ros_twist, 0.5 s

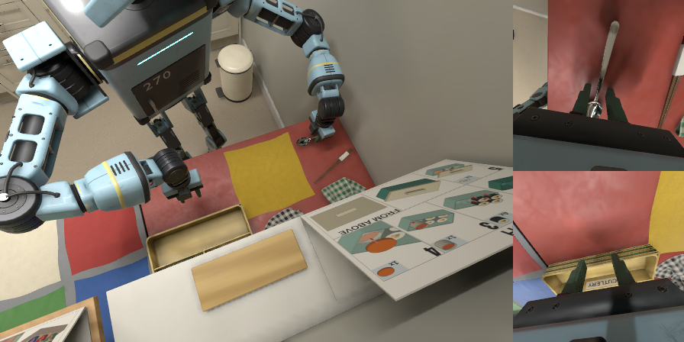R 395 -192 135, 16 -6 -99, 34 94 0, 46. L 489 354 25, 1 -1 -100, 95 -31 1, 28. Base. Camera 666 -180 964, -22 24 -94, 66 75 4

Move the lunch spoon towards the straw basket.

right_twist: {linear: {x: 0.000, y: 0.000, z: 0.000}, angular: {x: 0.00, y: 0.00, z: 0.00}}
right_gripper: {position: 0.046}
left_twist: {linear: {x: 0.000, y: 0.000, z: -0.019}, angular: {x: 0.00, y: 0.00, z: 0.00}}
left_gripper: {position: 0.028}
cmd_vel: {linear: {x: 0.000, y: 0.000}, angular: {z: 0.000}}
